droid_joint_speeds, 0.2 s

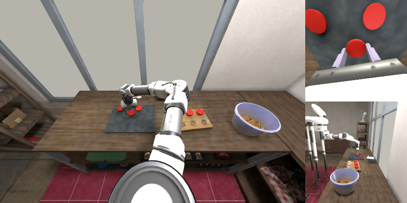R joints 24 97 -113 89 -82 67 -128, 769 165 814, 0 0 -100, 17 -98 0, 57. Torso joints 662. Base. Head -1 45. Camera 251 -1 1456, 70 -1 -71, -1 -100 0

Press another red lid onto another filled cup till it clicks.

[0.53, 0.27, -0.03, 0.39, 0.11, -0.08, 0.08, 0.57, -0.003, 0.000, 0.000, 0.00, 0.00, 0.00]
